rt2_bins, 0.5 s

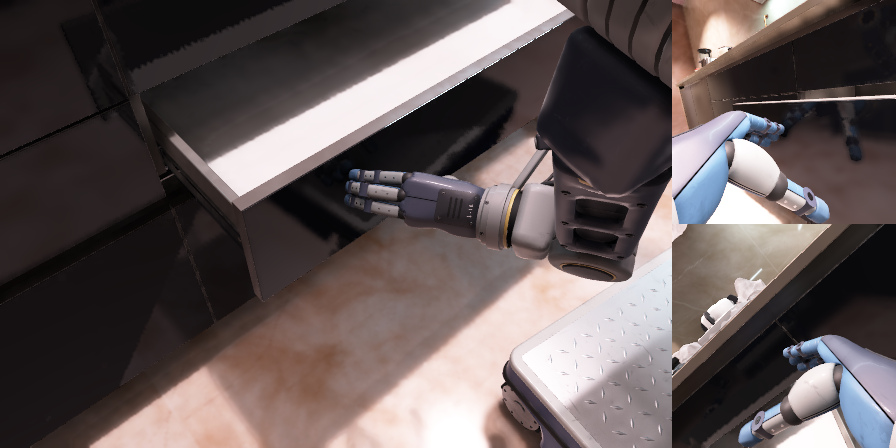R 595 -164 769, 33 94 1, 94 -33 -9, 81, tips 13 -10 103, 18 89 104, 3 90 105, -11 90 102. L 424 464 572, 82 1 -57, -29 -86 -43, 81, tips 13 10 103, 16 -89 104, 3 -89 105, -11 -90 102. Camera 81 738 1024, 56 -32 -77, -52 -85 -3

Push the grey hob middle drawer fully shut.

0 128 128 128 128 128 128 0 128 128 128 128 128 128 128 128 128 128 128 128 215 141 128 132 125 129 0 128 128 128 129 127 128 128 128 128 128 128 128
